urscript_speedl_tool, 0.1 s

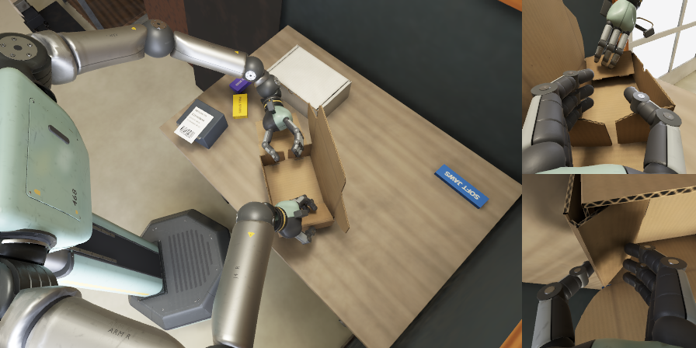R 31 888 246, 52 83 21, -21 -11 97, 37, tips 0 -28 145, 23 29 147, 0 27 147, -23 27 146. L -23 871 445, 21 7 -98, -95 24 -18, 41, tips 0 30 145, 23 -28 147, 0 -29 147, -23 -29 147. Base. Camera 967, -10 91 40, 99 11 0

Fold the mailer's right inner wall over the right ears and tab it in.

speedl(in_tool([-0.037, 0.007, -0.018, 0.17, -0.93, -0.17]), a=5) # right
rq_move(180) # right
set_thumb([0.000, 0.000, 0.000]) # right
set_index([0.000, 0.000, 0.000]) # right
set_middle([0.000, 0.000, 0.000]) # right
set_ring([0.000, 0.000, 0.000]) # right
speedl(in_tool([-0.001, 0.000, -0.004, 0.00, 0.00, 0.00]), a=5) # left
rq_move(164) # left
set_thumb([0.000, 0.000, 0.000]) # left
set_index([0.000, 0.000, 0.000]) # left
set_middle([0.000, 0.000, 0.000]) # left
set_ring([0.000, 0.000, 0.000]) # left
set_base([0.000, 0.000, 0.00])
